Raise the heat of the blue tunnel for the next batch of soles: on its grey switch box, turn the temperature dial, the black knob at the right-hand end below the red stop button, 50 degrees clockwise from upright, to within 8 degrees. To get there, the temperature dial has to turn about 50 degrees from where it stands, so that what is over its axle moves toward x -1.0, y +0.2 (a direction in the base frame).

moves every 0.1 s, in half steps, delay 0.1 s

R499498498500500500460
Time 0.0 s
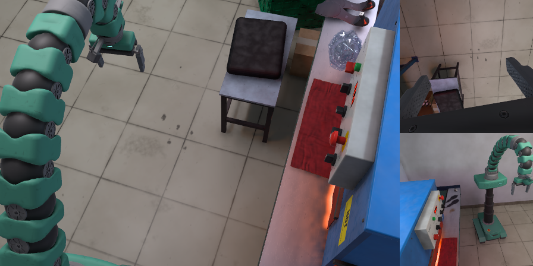C562 R431737433501600501401501517110e420652377

R507500494499498496460
R516502491497494488460
R533506483494490479460
R551512475492486473461
R568516467489482470500
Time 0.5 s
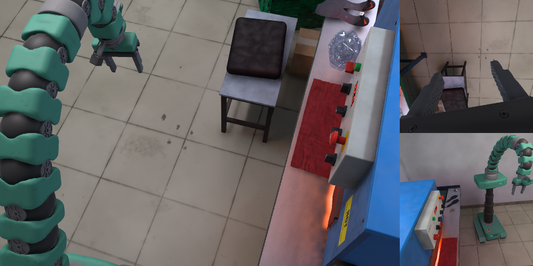C562 R438739430515599497402515510040e417653377

R580520461486482471500
R583524456482482472500
R589524454480482472500
R591522454478482473500
R591522454477482475500
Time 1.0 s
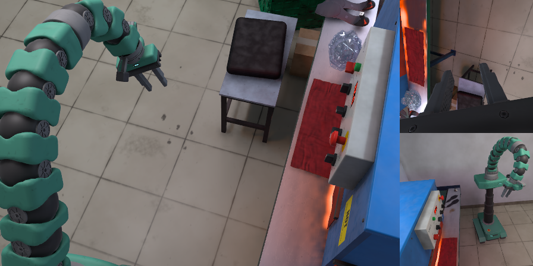C562 R462746418541590486409539488039e417658378

R590524452475482478500
R590522452473482478500
R589520454471482479500
R589520454472484481500
R591520454472484481500
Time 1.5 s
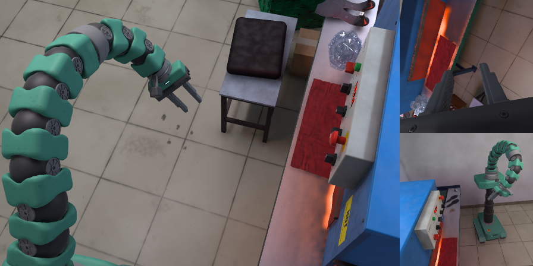C562 R489753405562573472423550460039e423669381

R591518454470484481500
R589518454469484484500
R589520454469486484500
R589518454470486483500
R590518456469486484500
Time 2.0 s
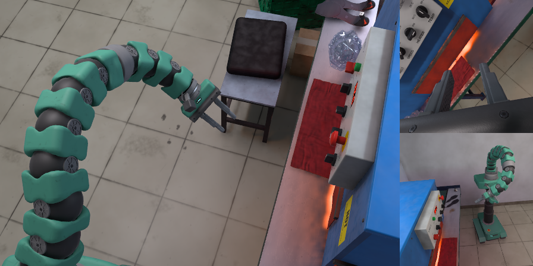C562 R513759393576553462437545436039e433683383

R590514456469486484500
R590514458469486484500
R590514458467486484500
R588512459467488486500
R583508462467488486500
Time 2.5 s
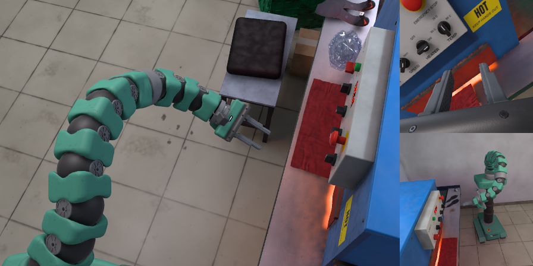C562 R535763383585532459450531419039e447699382

R579508463467486486500
R572506467467486486500
R565500472469488486500
R556500478469488486500
R545496481472490487500
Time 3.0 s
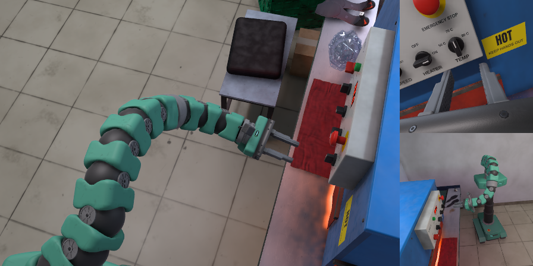C562 R554765375592509463462509408039e460714377

R532494487479492491500
R521496492486494494500
R511498495
hold
hold
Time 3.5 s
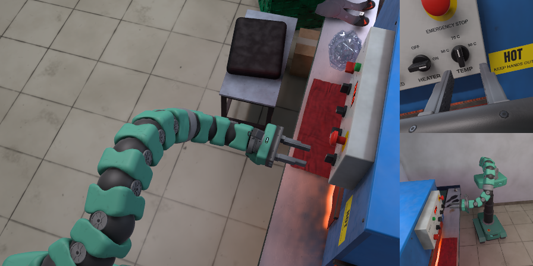C562 R559765373594500466466500406039e464719374

hold
hold
hold
R501496498
R501494498
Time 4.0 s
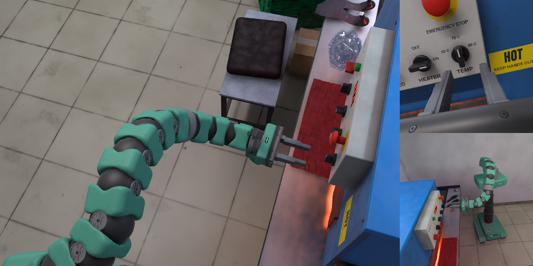C562 R559765373594500466466500406039e464719374

hold
hold
R501498498
R518496497
R538492496498498499500
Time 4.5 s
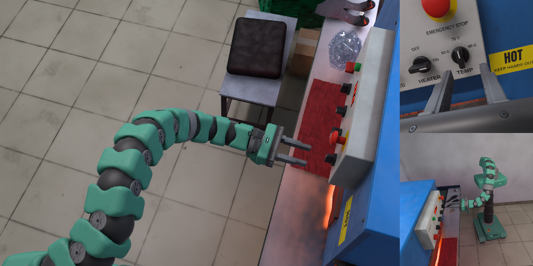C562 R561764373594500466466500406039e466718373

R552492492
R555492489500496500500
R545492490
R530494489
R515496494
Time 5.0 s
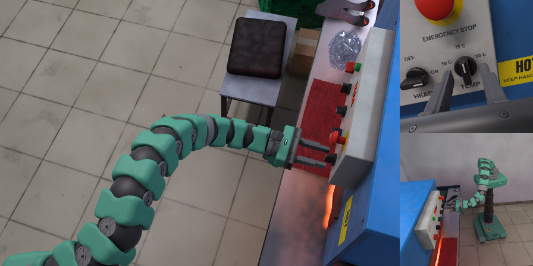C562 R573763371595500468468500405039e476720369

R505496496500498500500
hold
hold
R499498498500500500462
hold
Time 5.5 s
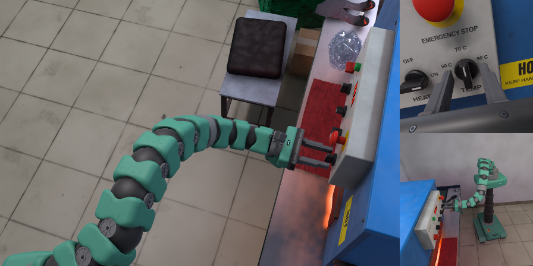C562 R573763371595500469469500405039e476720368

hold
hold
hold
hold
R499498498509500495500
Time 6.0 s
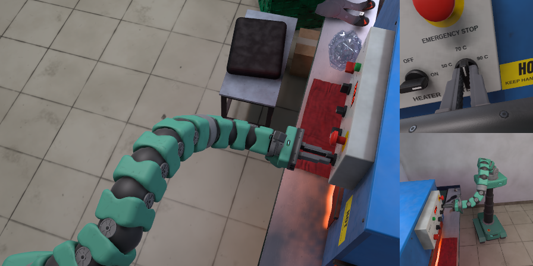C562 R573763371595500469469500405011e476720368

R499498498521500492500
R499498498528500490500
R499498498534500488500
R499498498536500488500
R499498498536500488500
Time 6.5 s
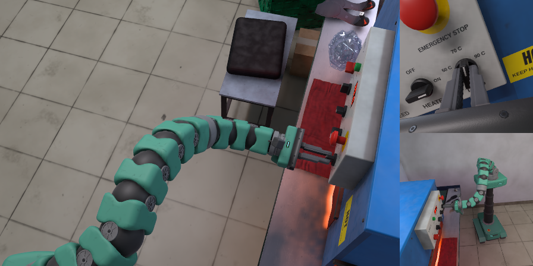C562 R573763371595500468470527409011e476721367

R499498498538500487500e502510485
R499498498538500487500
R499498498536500488500e502502499
R499496498536498488500
R500496500536500488500
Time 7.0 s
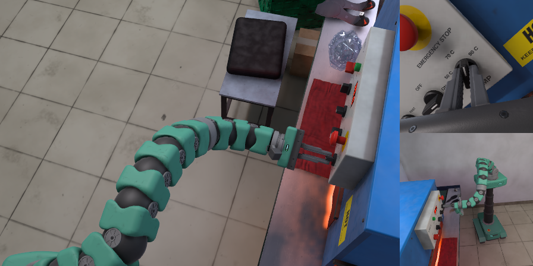C562 R573763371595500468475560424011e476722365

R499496498534500488500e504504499
R499496498526500491500e502498506
R500496500517500493500
R500496500509500495500
hold
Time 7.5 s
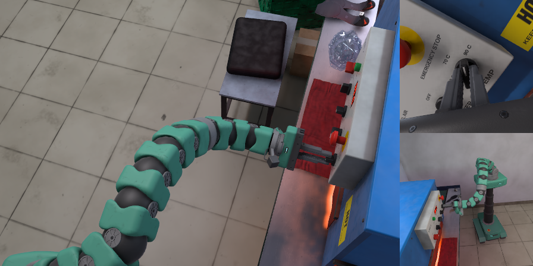C562 R573763371595500468480576439011e476722365

hold
R500496500500500500528
hold
hold
hold
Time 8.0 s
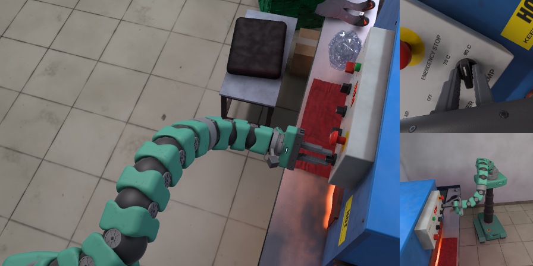C562 R573763371595500468480577439039e476722365

hold
R490498501
R478498504
R462498513e468492526
R450498516e456486537
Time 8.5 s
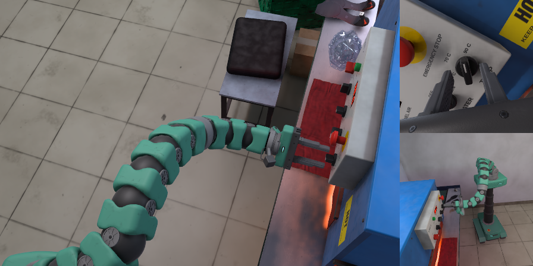C562 R569763372595500469480576439039e472721367

R439496521500500500500e447484540
R438498522
R447500517
R464498512
R481498505
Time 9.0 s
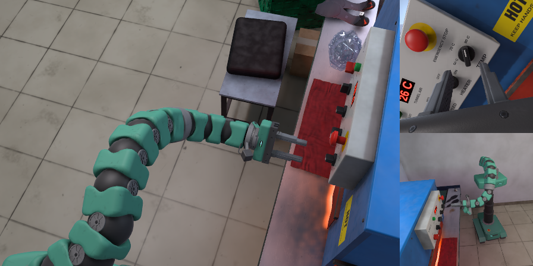C562 R555763377595500469480576439039e460718374

R494498502
hold
hold
hold
hold
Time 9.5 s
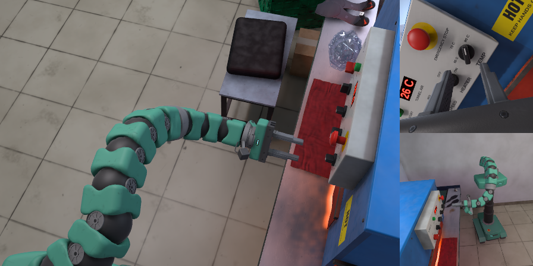C562 R555763377595500468480576439039e459718375

hold
hold
hold
hold
hold
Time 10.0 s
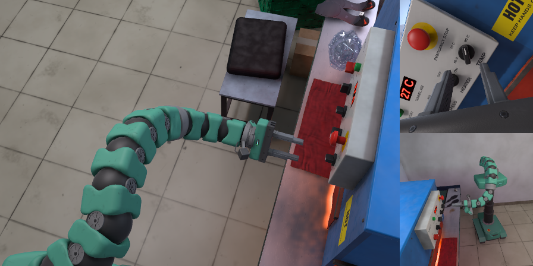C562 R555763377595500468480576439039e459718375

hold
hold
hold
hold
hold
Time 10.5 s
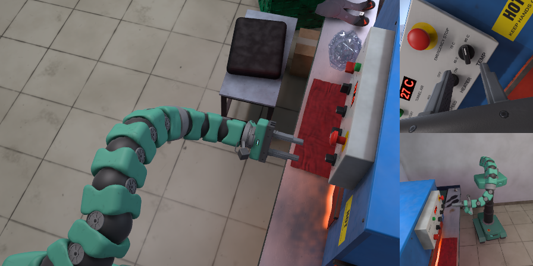C562 R555763377595500468480576439039e459718375

done
